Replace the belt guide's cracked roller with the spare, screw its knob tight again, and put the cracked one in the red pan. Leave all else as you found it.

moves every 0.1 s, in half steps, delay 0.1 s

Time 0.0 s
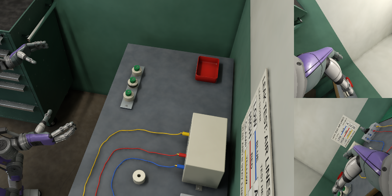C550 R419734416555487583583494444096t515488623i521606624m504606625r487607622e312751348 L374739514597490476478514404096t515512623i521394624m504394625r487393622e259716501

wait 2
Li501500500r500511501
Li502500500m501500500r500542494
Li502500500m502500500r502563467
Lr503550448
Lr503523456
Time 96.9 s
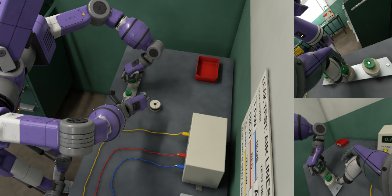C550 R487752458480564574597500526057t515510624i524582625m506583625r490540566e453677360 L483771502500600501598499521036t515479625i523428626m507428625r490459566e448689521

L500500500498388499500
L499500502498392499500
L497500501498410499500
L498500499498436499500
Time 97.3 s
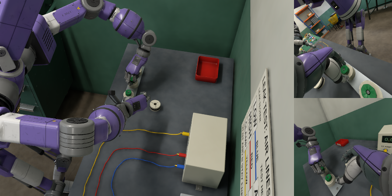C550 R487752458480564574596500526057t515510624i524582625m506583625r490540566e453677360 L484771502500600501552499585036t515479625i523428626m507428625r490459566e438687532

L498500499500468500500
hold
hold
L500500500499500497500
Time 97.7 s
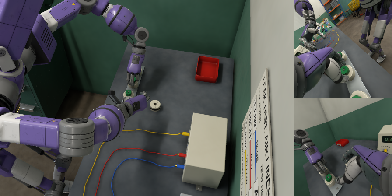C550 R487752458480564574597500526057t515510624i524582625m506583625r490540566e453677360 L483771502500600501524500597036t515479625i523428626m507428625r490459566e432686538

hold
L500500500500500500500
Lt500496500i500504500m500503500
Lt500493500i500506500m500505500
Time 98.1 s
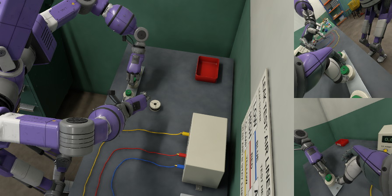C550 R487752458480564574596500526057t515510624i524582625m506583625r490540566e453677360 L483771502501600500524500597036t515479625i523428626m507428625r490459566e432686538

Li500507500m500505500
L500500500500502500500t500494500i500507500m500505500
L500500500t500500499i500502499m500505500
L500500500500506500500m500505500
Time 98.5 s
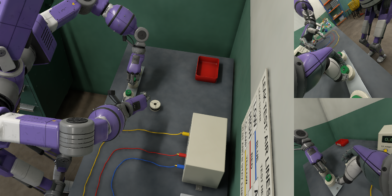C550 R487752458480564574596500526057t515510624i524582625m506583625r490540566e453677360 L483771502500600500525500597025t515474625i524434626m507434625r490459566e432686538

L500500500500510500500t500496499i500504499m500501500
L500500500500524500500t501483496i499510498m499505497r500500498
L499500502500542500500t502473492i498514496m499509495r500500497
L500500500502568501500t502473491i498515495m499511495
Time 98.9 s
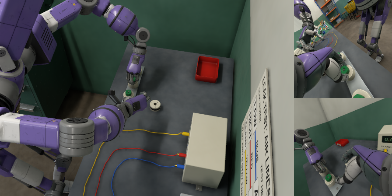C550 R487752458480564574597500526057t515510624i524582625m506583625r490540566e453677360 L483771502500600500534500594023t515474625i524435626m506436625r490459566e434686536

L500500500502592501500t503474491r500500497
L500500500500604500500t503474491i498515495r500500497
L500500500500606500500t504471489i497517494m500513494
L500500500502604501500t504469488i497518494r500500497e534496451
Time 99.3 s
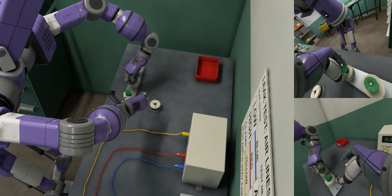C550 R487752458480564574597500526057t515510624i524582625m506583625r490540566e453677360 L483771502501600500583500556021t514472624i524435626m505436625r490459562e445686525

L502500501503608499500t505467486i497519493m500515493
L502500501502606501500t505466486r500499497
L502500501502604501500t505467486
L501500503502606501500i496519493r500499498e505474487
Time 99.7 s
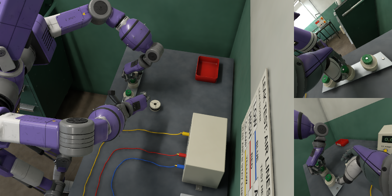C550 R487752458480564574596500526057t515510624i524582625m506583625r490540566e453677360 L483771502500600500598500483021t514471624i525435626m506436625r490459559e451684516

L501500503501606498500
L501500503500606500500e487480517
L504500501500606500500t507467486r500499499e484490526
L504500501500606500500
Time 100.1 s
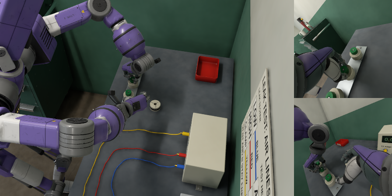C550 R487752457480564574596500526057t515510624i524582625m506583625r490540566e453677360 L483771502500600500557500418021t513471624i524436625m506436625r490458557e451679515

L504500501501606498500
L504500501499602497500e469476537
L504500501498604499500
L504500501500606500500
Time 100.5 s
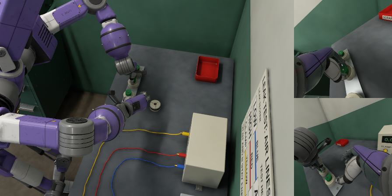C550 R486752457480564574596500526057t515510624i524582625m506583625r490540566e453677360 L483771502500600501483501401021t512472624i524436625m506436625r490457556e445675522

L504500501500604500500e440488563
L504500500498604499500
L505500498498604499500
L503500497498594499500t502465485m500512494
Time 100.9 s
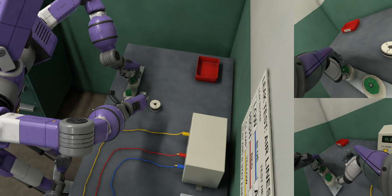C550 R486752458480564574596500526057t515510624i524582625m506583625r490540566e453677360 L483771503500600501419500441021t517473625i524436625m505438624r490457556e433672534

L505498493498578499500
L505498493498558499500t496465486i498520493m501509496e463502524
L504498491498540499500e474508518
L502498490496522499500t492466486i498521493e486508510
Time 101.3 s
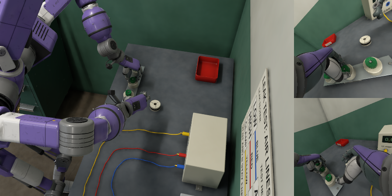C550 R486752458480564574596500526057t515510624i524582625m506583625r490540566e453677360 L483771504500600502400500495019t524472624i523435626m505441624r490457556e422671542

L502498488496510500500t489466485e494504504
Le500502500
Lt487466485m501506496
hold
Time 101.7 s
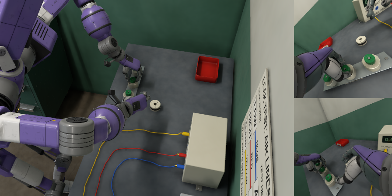C550 R487752458480564574597500526057t515510624i524582625m506583625r490540566e453677360 L483771504500600502400500504019t525472624i524434626m505442624r490457556e420672543

Lt494474491i498517495m500505498
L502498488496500500500t496491498i499506499m500502499
L502498488496496500500t501500500i500499500m500499500
L502500488498486499500t501501500i500499500
L502498488498470499500t500501500i500498500m501497500
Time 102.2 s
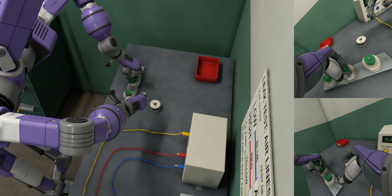C550 R487752458480564574597500526057t515510624i524582625m506583625r490540566e453677360 L483771504500600502400500502021t525473625i524434626m505442624r490457556e420672543

L500500494497444501500t501501499i500497500m500498500
L500500496496420500500t499503499i500495500m500493500r500501502
L499502497496408499500t494505499m501489500r500501505
L498502499498408499500t493503500i500497499m501490500r500501505
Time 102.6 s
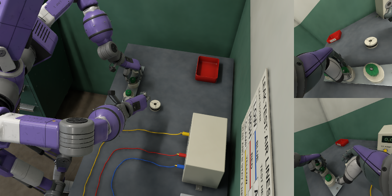C550 R487752457480564574597500526057t515510624i524582625m506583625r490540566e453677360 L484771502500600501406501466028t525476624i524430626m505436624r490457556e426674540

L498502499500420500500t493500500i500499499m501495501r500501506
L499500497500436500500r500501505
L498500499500464500500t497499500m500501501r500501504
hold
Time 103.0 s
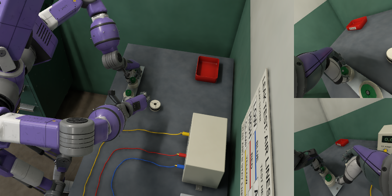C550 R487752458480564574597500526057t515510624i524582625m506583625r490540566e453677360 L484771502501600501439501421036t517479624i524428625m506427625r490459564e438675531

hold
Lr500500501
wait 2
L500502500
hold
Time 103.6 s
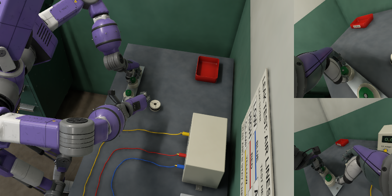C550 R487752458480564574596500526057t515510624i524582625m506583625r490540566e453677360 L483771502501600501443501418036t515478624i524428625m506428625r490460566e439675530

hold
hold
Lt500496500i500504500m500505500
hold
Lt500496500i500504500m500505500
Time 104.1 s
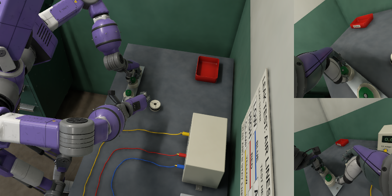C550 R487752458480564574597500526057t515510624i524582625m506583625r490540566e453677360 L483771502501600501443501418031t515477624i524430625m506431626r490460566e439675530

L500500500500502500500t500497500i500504500m500505500
L500500500500506500500t500502500i500504500m500505500
L499500502500510500500i500504500m500501499
L499500502500524500500i500504500m500500499
